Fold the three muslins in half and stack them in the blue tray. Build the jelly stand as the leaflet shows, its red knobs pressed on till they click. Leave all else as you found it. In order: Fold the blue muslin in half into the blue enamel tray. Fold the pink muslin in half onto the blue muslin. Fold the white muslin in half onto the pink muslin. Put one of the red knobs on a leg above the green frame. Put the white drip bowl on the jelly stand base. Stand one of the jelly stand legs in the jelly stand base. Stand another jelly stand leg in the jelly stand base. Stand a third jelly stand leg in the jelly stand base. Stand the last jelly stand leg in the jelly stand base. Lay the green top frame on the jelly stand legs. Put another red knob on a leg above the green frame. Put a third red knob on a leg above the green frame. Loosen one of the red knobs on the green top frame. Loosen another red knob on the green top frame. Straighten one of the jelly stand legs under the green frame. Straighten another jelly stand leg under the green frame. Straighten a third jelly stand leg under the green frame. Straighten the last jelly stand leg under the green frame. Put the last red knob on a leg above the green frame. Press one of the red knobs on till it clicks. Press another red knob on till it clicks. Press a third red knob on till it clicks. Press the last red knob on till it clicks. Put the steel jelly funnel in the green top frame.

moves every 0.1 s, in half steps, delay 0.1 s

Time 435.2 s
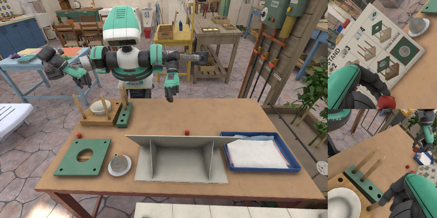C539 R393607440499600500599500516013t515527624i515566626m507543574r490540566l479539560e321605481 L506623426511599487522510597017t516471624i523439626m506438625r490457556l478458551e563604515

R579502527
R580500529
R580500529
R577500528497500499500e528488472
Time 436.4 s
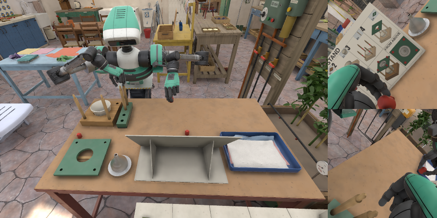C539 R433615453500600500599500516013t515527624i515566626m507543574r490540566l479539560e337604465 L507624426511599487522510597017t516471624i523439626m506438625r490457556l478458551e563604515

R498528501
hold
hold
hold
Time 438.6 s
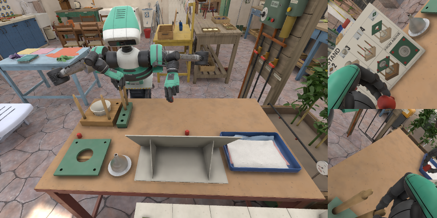C539 R432620454500600500599500516000t515534624i516554626m507543567r490540559l479540554e335607467 L506624426511599487522510597017t515470624i523439625m506438626r490457556l478458551e563604515

hold
R500494500t502506498i501494498m500500497l500501498
R500486500t501505499i500495499m500501499r499502499l500501500
R500474500m500501501r500501501
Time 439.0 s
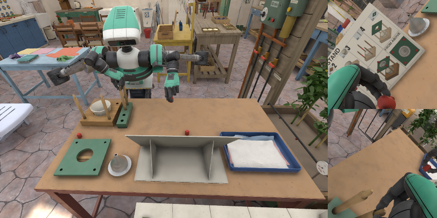C539 R432619453500600500599500516001t515534624i516555626m507544564r490541557l479541552e336606466 L506624426511599487522510597017t515470624i523439625m506438626r490457556l478458551e563604515

R500464500l500500501
R500452500l500500501
R500442500
R498436501
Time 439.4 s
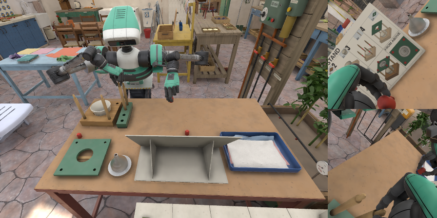C539 R432610453500600500599500516001t515533625i516555626m507544566r490542559l478541553e338602465 L506624426511599487522510597017t515470624i523439625m506438626r490457556l478458551e563604515

R496434501e511464496
R491444504
R482460503
R467474504
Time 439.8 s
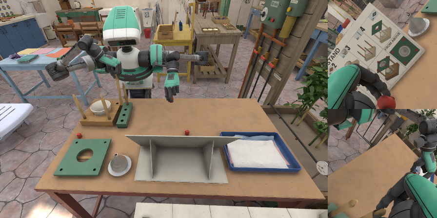C539 R430599454500600500599500516001t515533625i516555626m507544566r490542559l478541553e339597465 L507624426511599487522510597017t515470624i523439625m506438626r490457556l478458551e563604515

R453482505
R438486507
R430488508
R429490510t501506498i501494498m500500501r500500501l501500501
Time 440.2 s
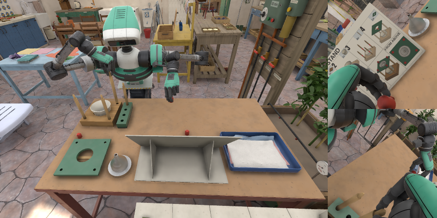C539 R419596455500600500599500516001t515533625i516555626m507544566r490542559l478541553e332598470 L506624426511599487522510597017t515470624i523439625m506438626r490457556l478458551e563604515

R432494511t501507498i501493497l501500500e456506541
R436498512t502508498i502492497m500500499r499500499
R439498515t502510497i502491496m500500498r499501498l500501498
R440500517i501491497m500500497r500501498
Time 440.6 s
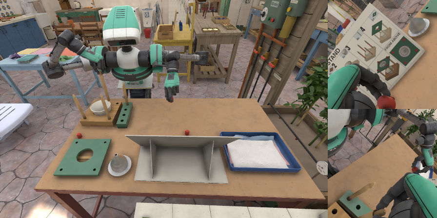C539 R407595457500600499599500516001t515534624i517555626m507544566r490542559l479541553e326599476 L506623426511599487522510597017t515470624i523439625m506438626r490457556l478458551e563604515

R441500519r500501498
R441502520i501490497l500500499
R442502522t501507498i501492497
R443500524t501508498i501491497
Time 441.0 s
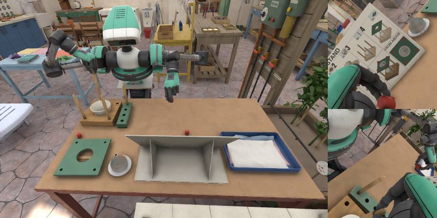C539 R394596461500600499599500516001t516534624i516555626m507544564r490543557l478542551e317602488 L506624426511599487522510597017t515470624i523439625m506438626r490457556l478458551e563604515

R445502523t501509497m500501499
R445504525
R444508528i501490496
R448514531i502490496
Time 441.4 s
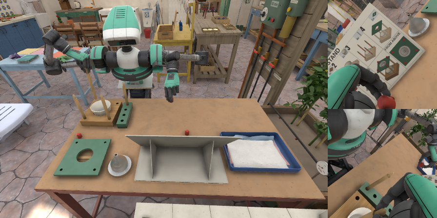C539 R384597466500600499599500516001t515534624i516555626m507545563r490543556l478542551e312603496 L506624426511599487522510597017t515470624i523439625m506438626r490457556l478458551e563604515

R453524529
R466532522502500499500t502510497
R480536514t501509497i501492497
R491536505t501506499i500495499m500499501
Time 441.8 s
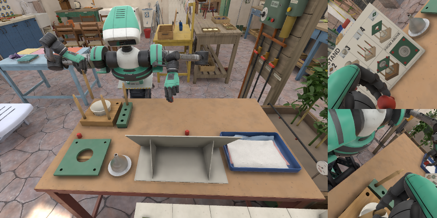C539 R375603471500600500599500516001t515534624i516555625m507545563r490543556l478542551e307602515 L506623426511599487522510597017t515470624i523439625m506438626r490457556l478458551e563604515

R498530501t501505499m500499502r500500501l501500501
R500520500m500499503r500499502l501499502
Ri501494498
hold
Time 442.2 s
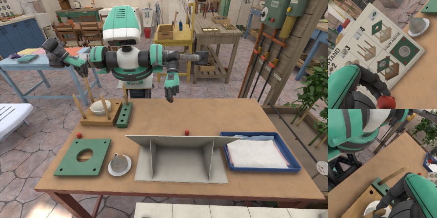C539 R375608471500600500599500516001t516534624i516555626m507544565r490542558l479541553e306602519 L506624426511599487522510597017t515470624i523439625m506438626r490457556l478458551e563604515

hold
R501502502
R499504503501500497500
R497508503502500493500
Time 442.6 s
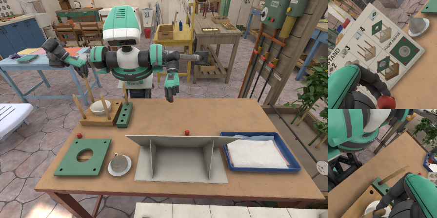C539 R375608471501600500599499516001t516534624i516555626m507544566r490542559l479541553e306602520 L506624426511599487522510597017t515470624i523439625m506438626r490457556l478458551e563604515

R497510503501500491500
R497510503502500493500
R499506503
R498502501501500497500
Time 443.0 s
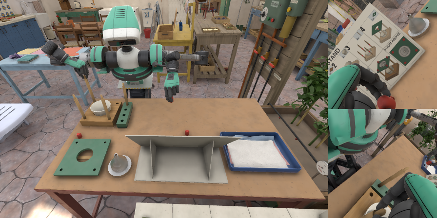C539 R375610472505600501599495516001t516534624i516555626m507544566r490542559l479541553e306601524 L506624426511599487522510597017t515470624i523439625m506438626r490457556l478458551e563604515

R500500500
hold
Lt501481494i498510496m500511495
hold
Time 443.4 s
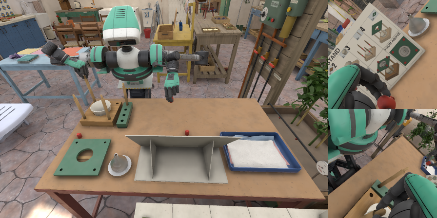C539 R375610472506600501599494516001t516534624i516555626m507544566r490542559l479541553e306600525 L506624426511599487522510597017t515471624i523440625m506438625r490457556l478458551e563604515

R499500498
R499502496
R498502494
hold
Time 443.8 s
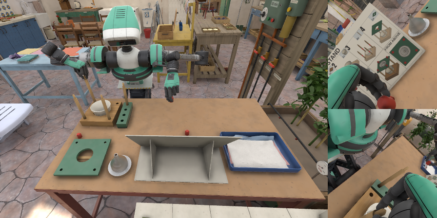C539 R374610471506600501599494516001t516534624i516555626m507544566r490542559l479541553e306600525 L506624426511599487522510597017t515471624i523440625m506439625r490457556l478458551e563604515

hold
hold
R500500500
R500502500
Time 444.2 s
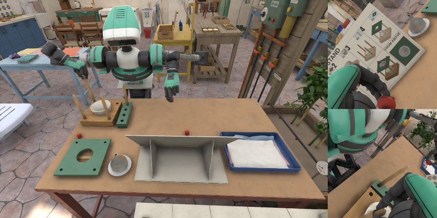C539 R374610471506600501599494516001t516534624i516555626m507544566r490542559l479541553e306600524 L506624426511599487522510597017t515471624i523440625m506439625r490457556l478458551e563604515

R502504499
R500504500
R500506500
R501506502
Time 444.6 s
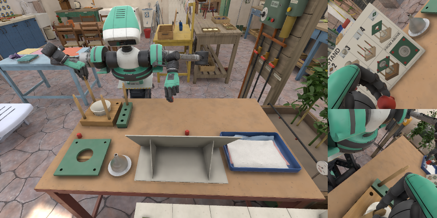C539 R374612471506600501599494516001t516534624i516555626m507544566r490542559l479541553e306600525 L506624426511599487522510597017t515471624i523440625m506439625r490457556l478458551e563604515

R501506502
R500506500t500506498m500500501r500500501l500500501
Rt500507498i501493498
Rt499502500
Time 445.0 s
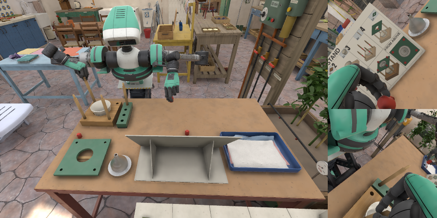C539 R374613471506600501599494516000t516538623i517551625m507544567r490542559l478541554e306600526 L506624426511599487522510597017t515471624i523440625m506439625r490457556l478458551e563604515

Rt499501500
hold
Rt500502499
Rt500501500i500499500m500500501
R500498500t499496501i499506501m499499503r500500502l500500502
R500496500t499490501i498514501m499500506r500501504
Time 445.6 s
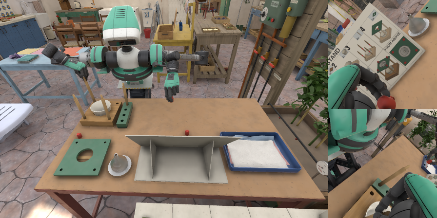C539 R374613471506600501599494516000t516538623i517550625m507544567r490542560l478541554e306600526 L506624426511599487522510597017t515471624i523440625m506439625r490457556l478458551e563604515

R500494500t499489501i498516501m500500506r500499506l501498504
Ri499511500m500500502r500498504
Rm500500502r500498503l501499503
hold
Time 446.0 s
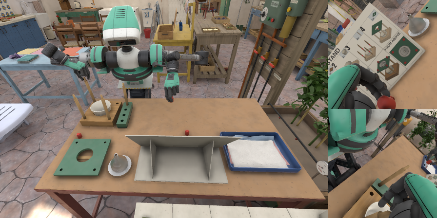C539 R374612471506600501599494516013t515527625i515566626m506544573r490540565l479539558e306600525 L506624426511599487522510597017t515471624i523440625m506439625r490457556l478458551e563604515

Ri500501500
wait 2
R501498497
R500500496501500502500
R502500493501500504500
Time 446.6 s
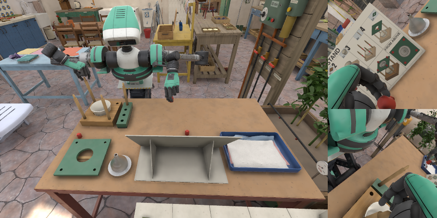C539 R374612470506600501599494516015t515526625i515567625m506544574r490540566l479539559e306601524 L506624426511599487522510597017t515471624i523440625m506439625r490457556l478458551e563604515

R503502490502500506500
R503502490502500506500
R503502492
R501500497501500502500
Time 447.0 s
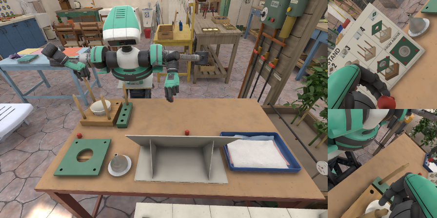C539 R375612469503600503599497516015t515526625i515567625m506544574r490540566l479539559e306602519 L506624426511599487522510597017t515471624i523440625m506439625r490457556l478458551e563604515

hold
R500498500
hold
hold
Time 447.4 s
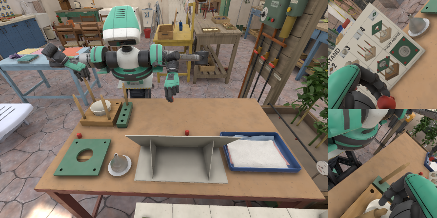C539 R375612469502600503599497516015t515526625i515567625m506544574r490540566l479539559e306602519 L506624426511599487522510597017t515471624i523440625m506439625r490457556l478458551e563604515

Rt500506500i500495500
hold
Rt500506500i500495500 Li499509497
Rt500505500i500494500
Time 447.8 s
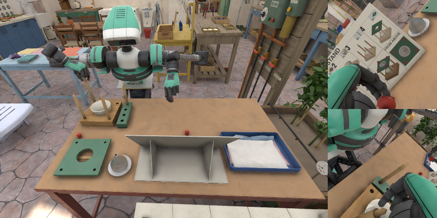C539 R375612468502600503599497516007t515531625i515563626m506544574r490540566l479539559e306602519 L506624426511599487522510597017t515471624i523440625m506439625r490457556l478458551e563604515

Rt500505500i500495500
Rt500505500i501494500
Ri501494500
Rt501504498i501495498m500500499r500500499
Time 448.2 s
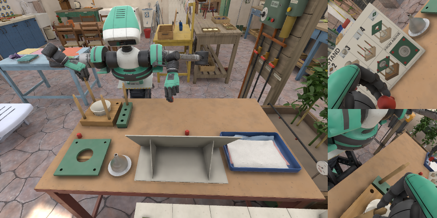C539 R375612468502600503599497516001t515535625i516558626m506544574r490540566l479539559e306602519 L506624426511599487522510597017t515471624i524440625m506439625r490457556l478458551e563604515

Rt501509496i501491496m500500497r500500498l500501498
Rt502513495i502489495r500500497l500500497
Rt501513496m500500497r500500497l501500497
Rt501512496m500500497r500500497l501500497
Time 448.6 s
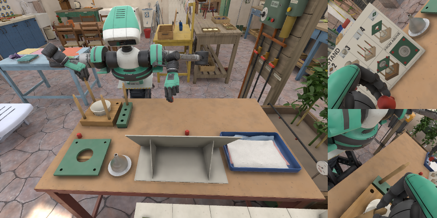C539 R375612468502600503599497516000t515536624i516556625m506544572r490540564l479539557e306602519 L506624426511599487522510597017t515471624i524440625m506439625r490457556l478458551e563604515

Rm500500497r500500497
Rm500500497r500500497l500500498
Rm500500497r500500497l500500498
hold
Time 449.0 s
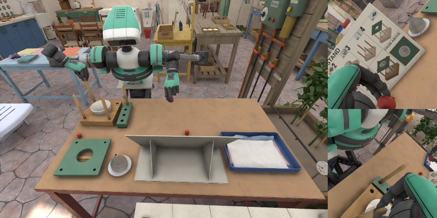C539 R375612468502600503599497516000t515536624i516557625m506544568r490540560l479539554e306602519 L506624426511599487522510597017t515471624i524440625m506439625r490457556l478458551e563604515

Rm500500497r500501497l500501498
hold
Rt501511497m500500497
Rr499501499l500501499
hold
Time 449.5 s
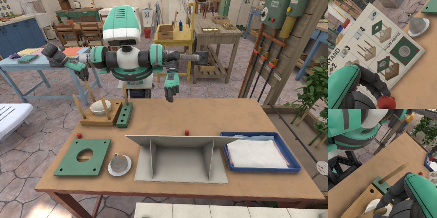C539 R375612468502600503599497516000t515536624i516557625m506544563r490541557l478541551e306602519 L506624426511599487522510597017t515471624i524440625m506439625r490457556l478458551e563604515

hold
R500500504m500501499r500502499l500501499
R498500507
R497500510
R498502511
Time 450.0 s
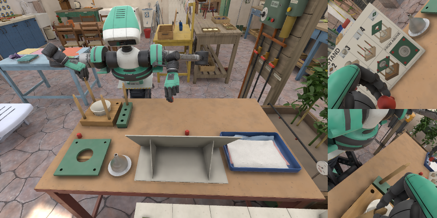C539 R375612469502600503599497516000t515536624i516556625m506545563r490543556l478542550e306602520 L506624426511599487522510597017t515471624i524440625m506439625r490457556l478458551e563604515

R498502511t502510497i501491497
R497502510t502506498i500495498l500500501 Lt502480493
Rt502507498i500494498m500499501r500500501
R499502503t502508497i501492497
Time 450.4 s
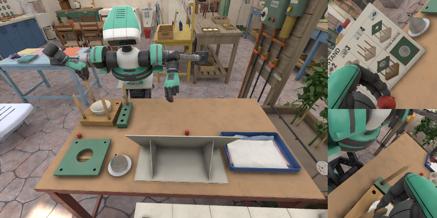C539 R374612471502600503599497516000t515536624i516557625m506545563r490543556l478542551e306601523 L506624426511599487522510597017t515471624i524440625m506439625r490457556l478458551e563604515

Rt502510497i502491497
Rt502511497i502490497r500500499
Rm500501499
Rt502513495i502487495
R500506500t502514495
R500508500i502486495
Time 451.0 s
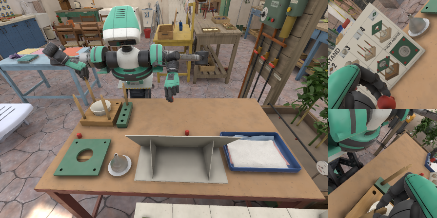C539 R374612471502600503599497516000t516536624i517556625m506545563r490543556l478542551e306601523 L506624426511599487522510597017t515471624i524440625m506439625r490457556l478458551e563604515

R500510500l501500499
R497512499t501514495
R497512499
R497512499
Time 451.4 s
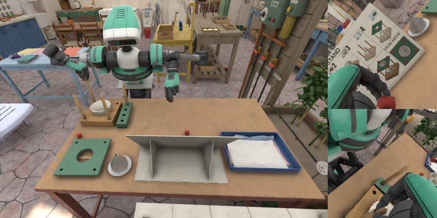C539 R374613471502600503599497516000t516536624i517556625m506545563r490543556l478542551e306601524 L507624426511599487522510597017t515471624i524440625m506439625r490457556l478458551e563604515

R500514500
R499516498
hold
R497512499
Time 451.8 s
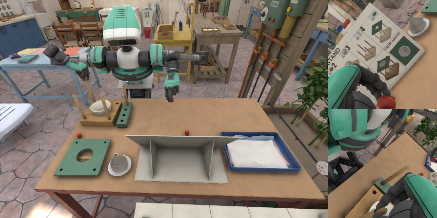C539 R374614471503600503599497516000t516536624i517556625m506545563r490543556l478542551e306601524 L507624426511599487522510597017t515471624i524440625m506439625r490457556l478458551e563604515

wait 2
R497514499
R497518499
R499522498
R499522498
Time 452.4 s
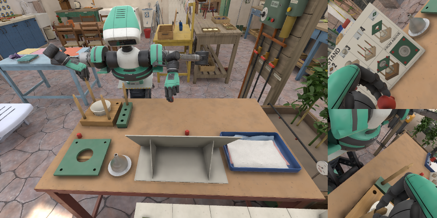C539 R375614471503600503599497516000t516536624i517555625m506545563r490543556l478542551e306600525 L507624426511599487522510597017t515471624i524440625m506439625r490457556l478458551e563604515

R497522499
R497522499
R498524501e500502506
R497524499
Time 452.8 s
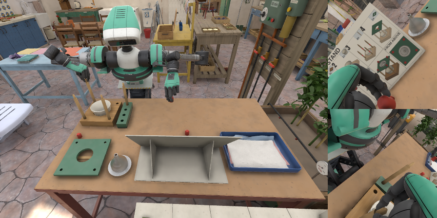C539 R375616471503600503599497516000t515536624i517555625m506545563r490543556l478542551e306600526 L507624426511599487522510597017t515471624i524440625m506439625r490457556l478458551e563604515

R497522499
R497522499
R497522499
R497522499
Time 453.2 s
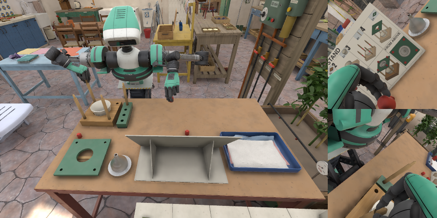C539 R374618471503600503599497516000t515536624i517555625m506545563r490543556l478542551e306601526 L507623426511599487522510597017t515471624i524440625m506439625r490457556l478458551e563604515

hold
hold
hold
R497516499
R497520499
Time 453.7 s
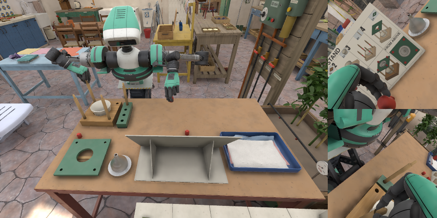C539 R374619471503600503599497516000t515536624i517555625m506545563r490543556l478542551e306600527 L507624426511599487522510597017t515471624i524440625m506439625r490457556l478458551e563604515

R497522499
R499520498
R497520499
R497520499
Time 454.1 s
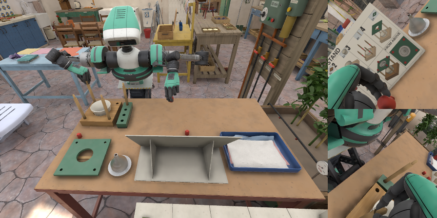C539 R375620471503600503599497516000t515536624i517555625m506545563r490543556l478542551e306600527 L507624426511599487522510597017t515471624i524440625m506439625r490457556l478458551e563604515

hold
R497516499
hold
hold
R497518499
hold
R497520499
R497522497
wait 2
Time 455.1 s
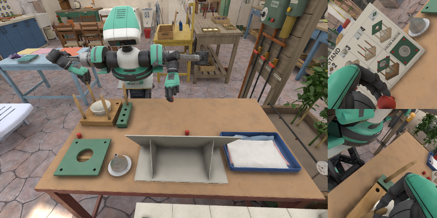C539 R375620471503600502599497515000t515536624i517555625m506545563r490543556l478542551e306600528 L507623426511599487522510597017t515471624i524440625m506439625r490457556l478458551e563604515

R497516499t501508498i501493498
R497510499t500499500i500499500
R499504498i500501500
R499500498t500498500i500502500
Rt500499500i500503500
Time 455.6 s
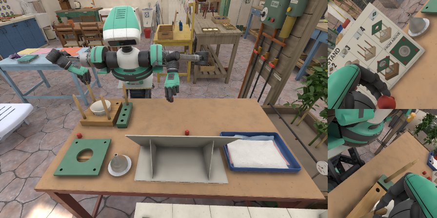C539 R375620471502600503599497516002t515534624i517556625m506545563r490543556l478542551e306600527 L506624426511599487522510597017t515471624i524440625m506439625r490457556l478458551e563605515

Rt500498500i500503500
Rt500492500i499509500m500498503r500500503l500498503 Lt503480494i499508497
Rt500492500i498510500m500499503r500499504l500499503
Rt500496500i498506500m500500506r500498507l501498506
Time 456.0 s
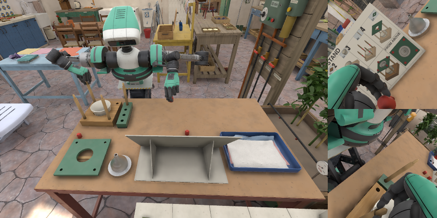C539 R374620471502600503599497516010t515529624i517563625m507544564r490542557l478541552e306600527 L506623426511599487522510597017t516471624i524440625m506439625r490457556l478458551e563604515

Rm500500504l500499503
Rm500498505r500500504
R500490500m500499504r500500502l500500502 L500496500
R500474500m500499504r500500502 L497490499500502500500
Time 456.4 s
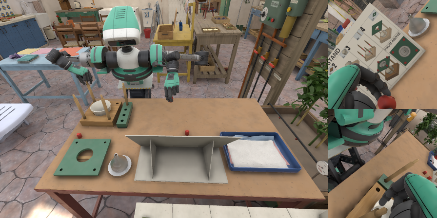C539 R374620471502600503599498516014t515527624i515567625m507543569r490541563l478540556e306600527 L506623426511599487522510597017t517471624i524440625m506439625r490457556l478458551e563604515

R500456500 L495480498
R502444499m500500502r500500501l500500502 L495470498500504500500
R522440496498500501500m500501501 L492456497500506500500
R556440489497500503500 L489446494500506500500
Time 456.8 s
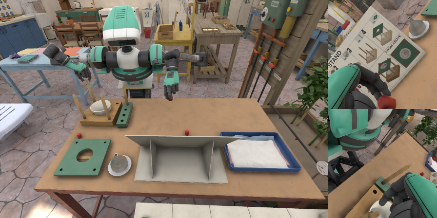C539 R375611471502600503599497516013t515527624i515567625m507542573r490541565l478539559e306602519 L506619426511599487524510597017t517471624i524440625m506439625r490457556l478458551e562607510

R586452484495500504500m499501501l501500501e527512370 L488442492500506500500
R604470481e538504372 L491446493500508500500
R609488482498500501500e548494385 L492454495t500480494
R612498485498500501500 L492460497500506500500
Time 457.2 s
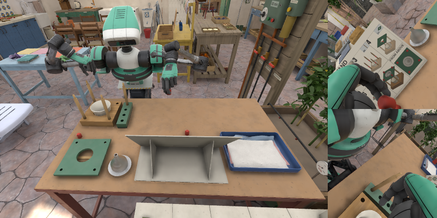C539 R389603469500600500599500516014t515527624i515567625m506543574r490541566l479539560e311604499 L503609424510599486528510595017t517471624i524440625m506439625r490457556l478458551e559610501

R610504485 L492466497
R612510485 L493470498500504500500
R609512484e564486426 L495472498500504500500
R604514486 L495470498500504500500
